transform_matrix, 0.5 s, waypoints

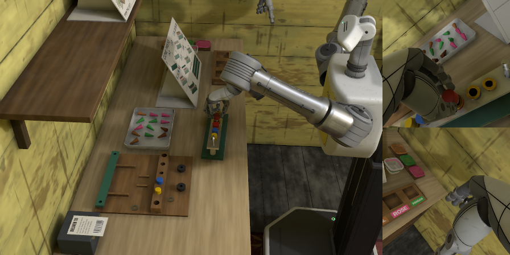R 347 -609 332, 0 0 -100, 42 -91 0, 104, tips 9 -10 133, 25 112 135, 7 113 135, -11 113 131. L 529 -117 103, 0 -1 -100, -100 -4 0, 20, tips 15 -31 134, 26 -66 136, 7 -68 135, -11 -47 60. Base. Camera 447 1370 1189, 10 -78 -61, -99 -12 0
right matrix: 0.907 0.422 0.002 0.347 0.422 -0.907 0.000 -0.609 0.002 0.000 -1.000 0.332; gripper: 0.104; thumb: 0.009 -0.010 0.133; index: 0.025 0.112 0.135; middle: 0.007 0.113 0.135; ring: -0.011 0.113 0.131
left matrix: 0.044 -0.999 -0.001 0.529 -0.999 -0.044 -0.007 -0.117 0.007 0.001 -1.000 0.103; gripper: 0.020; thumb: 0.015 -0.031 0.134; index: 0.026 -0.066 0.136; middle: 0.007 -0.068 0.135; ring: -0.011 -0.047 0.060
base: 0.000 0.000 0.000

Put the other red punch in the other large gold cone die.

right matrix: 0.907 0.422 0.002 0.347 0.422 -0.907 0.000 -0.610 0.002 0.001 -1.000 0.332
left matrix: 0.044 -0.999 -0.001 0.528 -0.999 -0.044 -0.007 -0.117 0.007 0.001 -1.000 0.091; gripper: 0.005; thumb: 0.014 -0.046 0.130; index: 0.024 -0.058 0.133; middle: 0.006 -0.063 0.133; ring: -0.011 -0.046 0.061
